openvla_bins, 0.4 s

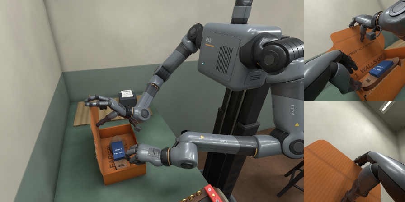R -243 54 694, -93 33 -19, -18 -82 -54, 96, tips 17 -13 122, 29 105 124, 6 107 125, -13 40 67. L -69 235 678, -56 56 61, 81 52 27, 32, tips 17 -22 124, 26 -71 125, 6 -71 125, -13 -40 67. Base. Camera 1495, 2 -87 -48

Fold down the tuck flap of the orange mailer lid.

126 137 133 125 123 135 255 128 128 128 128 128 128 128 128 128 128 128 128 128 128 128 128 128 128 85 128 128 128 128 128 128 128 128 128 128 128 128 128 128 128
